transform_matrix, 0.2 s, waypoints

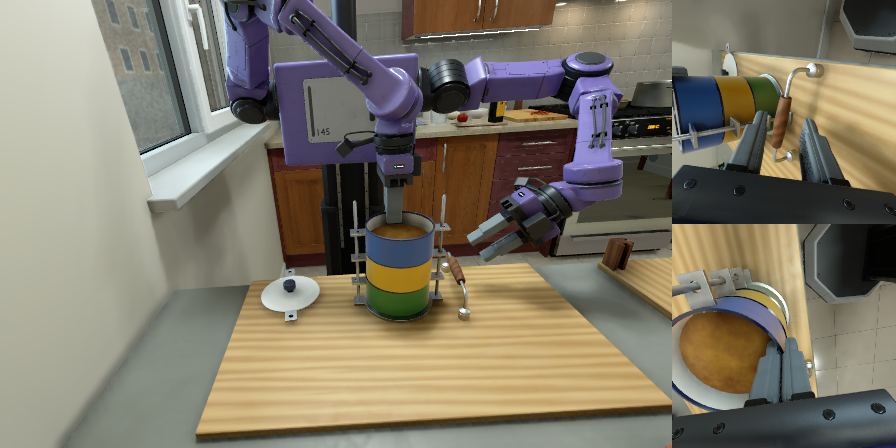R 374 91 170, 0 0 -100, -100 -9 0, 6. L 385 259 103, -2 -79 -61, 2 61 -79, 36. Base. Camera 949 37 422, -90 -9 -42, -7 100 -6
right matrix: 0.091 -0.996 0.002 0.374 -0.996 -0.091 0.003 0.091 -0.002 -0.002 -1.000 0.170; gripper: 0.006
left matrix: -1.000 0.016 -0.022 0.385 0.027 0.613 -0.789 0.259 0.000 -0.790 -0.614 0.103; gripper: 0.036
base: 0.000 0.000 0.000

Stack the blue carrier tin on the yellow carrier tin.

right matrix: 0.098 -0.995 0.002 0.374 -0.995 -0.098 0.003 0.091 -0.002 -0.003 -1.000 0.169; gripper: 0.037
left matrix: -1.000 0.016 -0.022 0.385 0.028 0.614 -0.789 0.259 0.000 -0.789 -0.614 0.103
